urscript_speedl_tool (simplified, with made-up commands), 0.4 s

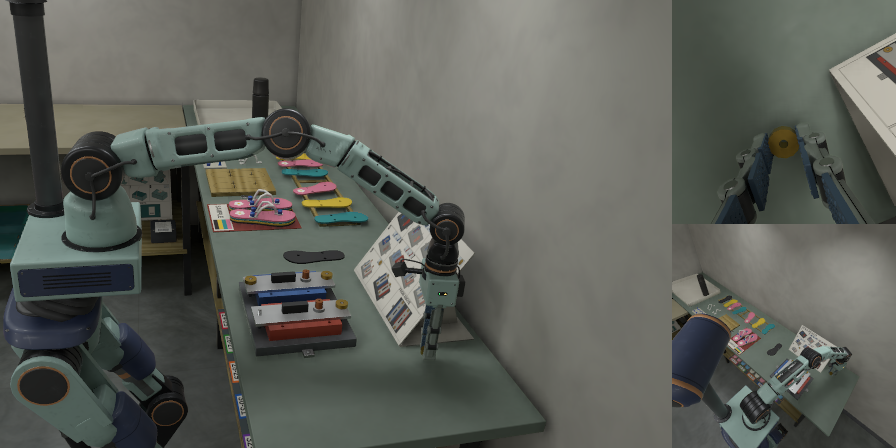R 255 774 1119, 1 100 -1, -3 1 100, 26. Base. Camera 1559, 3 41 91, 100 -8 0

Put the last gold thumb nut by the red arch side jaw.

speedl(in_tool([0.004, -0.001, -0.163, 0.00, 0.00, -0.03]), a=5)
rq_move(225)
set_base([0.000, 0.000, 0.000])
